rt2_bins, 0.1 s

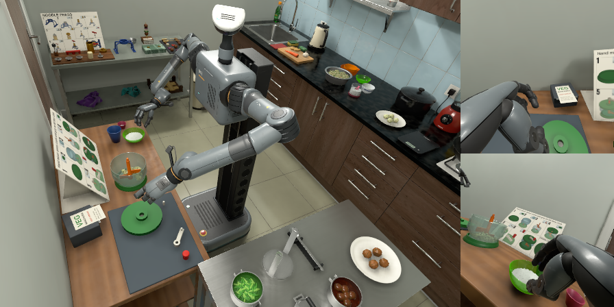R 349 -315 879, 46 42 -78, 82 13 56, 26, tips 17 25 124, 25 68 125, 6 68 125, -13 40 67. L 516 302 1026, 18 -45 -88, -93 -36 0, 21, tips 17 -20 107, 26 -72 109, 6 -44 75, -13 -40 66. Base. Camera 697 1022 1892, -45 -60 -66, -86 50 12

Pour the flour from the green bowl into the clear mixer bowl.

0 130 130 121 128 128 128 186 128 128 128 128 128 128 128 128 128 128 128 128 128 128 128 128 128 128 199 128 128 128 128 128 128 128 128 128 128 128 128 128 128 128
